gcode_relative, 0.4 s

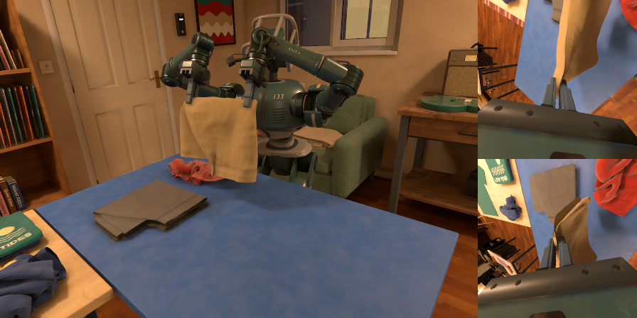R 497 -110 1119, 50 0 -87, -87 0 -50, 8. L 496 111 1118, 50 0 -86, -86 1 -50, 8. Base. Camera 1316 538 1311, -80 -46 -37, -48 88 -6

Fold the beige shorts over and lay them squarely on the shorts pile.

T1 G91 G1 X0.0 Y0.0 Z0.0 A0.0 B0.0 C0.0 S7.2
T2 G91 G1 X0.0 Y0.0 Z0.0 A0.0 B0.0 C0.0 S4.0
M100 (base) -29.9 -69.2 0.0
